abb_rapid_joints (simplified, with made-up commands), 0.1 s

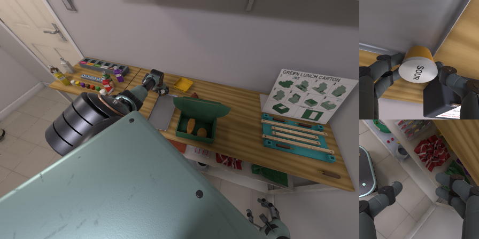R joints -40 22 133 35 -59 16, 317 -190 110, 45 40 -80, 89 -20 40, 47, tips 0 -33 145, 12 31 147, -12 32 146. L joints 22 41 48 30 -58 -66, 510 668 47, 25 27 -93, -73 68 0, 39, tips 0 28 146, 12 -28 147, -12 -27 147. Torso joints 818. Base. Head 46 57. Camera 102 52 766, 38 39 -84, 71 -70 0
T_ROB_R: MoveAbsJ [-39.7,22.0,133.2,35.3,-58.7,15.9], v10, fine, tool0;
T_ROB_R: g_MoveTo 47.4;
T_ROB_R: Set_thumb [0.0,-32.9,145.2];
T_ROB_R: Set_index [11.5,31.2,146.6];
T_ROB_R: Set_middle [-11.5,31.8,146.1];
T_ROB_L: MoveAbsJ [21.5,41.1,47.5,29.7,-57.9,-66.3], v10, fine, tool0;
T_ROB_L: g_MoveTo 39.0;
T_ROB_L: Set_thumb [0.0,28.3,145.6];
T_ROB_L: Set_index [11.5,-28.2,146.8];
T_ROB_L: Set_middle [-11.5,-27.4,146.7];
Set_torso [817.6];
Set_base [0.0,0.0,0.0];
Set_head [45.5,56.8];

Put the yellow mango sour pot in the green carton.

T_ROB_R: g_MoveTo 47.6;
T_ROB_R: Set_thumb [0.0,-33.2,145.0];
T_ROB_R: Set_index [11.5,31.5,146.4];
T_ROB_R: Set_middle [-11.5,32.1,146.2];
T_ROB_L: MoveAbsJ [19.8,42.6,52.0,30.7,-60.8,-64.5], v200, fine, tool0;
T_ROB_L: g_MoveTo 24.1;
T_ROB_L: Set_thumb [0.0,21.0,143.8];
T_ROB_L: Set_index [11.5,-22.4,145.8];
T_ROB_L: Set_middle [-11.5,-21.8,145.7];
Set_base [0.1,-0.1,0.0];
